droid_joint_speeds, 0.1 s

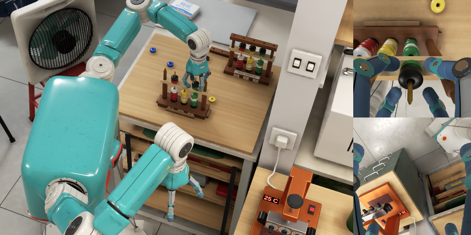R joints 147 78 -95 93 135 -115 -40, 349 -297 1197, 0 0 -100, 0 100 0, 126, tips 0 -73 123, 72 0 123, 0 72 123, -72 0 123. L joints 83 92 -66 116 -74 91 72, 402 374 920, 0 0 -100, 89 46 0, 41, tips 0 27 123, 28 0 123, 0 -27 123, -28 0 123. Torso joints 314. Base. Camera 373 -1029 2349, -2 65 -76, 100 6 3

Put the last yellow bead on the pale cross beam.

[0.00, 0.00, 0.00, 0.00, 0.00, 0.00, 0.00, 0.00, 0.000, 0.000, 0.000, 0.000, 0.000, 0.000, 0.000, 0.000, 0.000, 0.000, 0.000, 0.000, 0.07, 0.00, 0.05, -0.03, 0.07, 0.11, 0.00, 0.68, 0.000, 0.000, 0.000, 0.000, 0.000, 0.000, 0.000, 0.000, 0.000, 0.000, 0.000, 0.000, 0.000, 0.000, 0.000, 0.00]
